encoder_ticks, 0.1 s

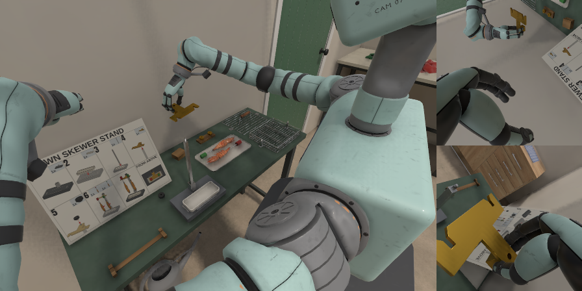R joints 73 36 -38 73 115 -98 -11, 567 -87 343, 15 -6 -99, 14 99 -4, 15, tips 12 26 104, 19 53 105, 5 53 105. L joints 49 80 -9 111 113 -67 -46, 502 284 518, 86 6 -50, -6 100 0, 49, tips 12 -8 104, 20 -70 105, 6 -70 105. Torso joints 374. Base. Camera 38 400 727, 44 -64 -63, -83 -56 -2
2883,2463,1613,2876,3361,935,1922,15,12,26,104,19,53,105,5,53,105,2600,2955,1944,3311,3334,1281,1529,49,12,-8,104,20,-70,105,6,-70,105,374,0,0,2048

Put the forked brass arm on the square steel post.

2860,2485,1601,3002,3349,965,2029,0,16,52,92,17,37,99,5,41,100,2602,2954,1942,3309,3334,1280,1529,49,13,-9,104,20,-70,105,6,-70,105,374,0,0,2048
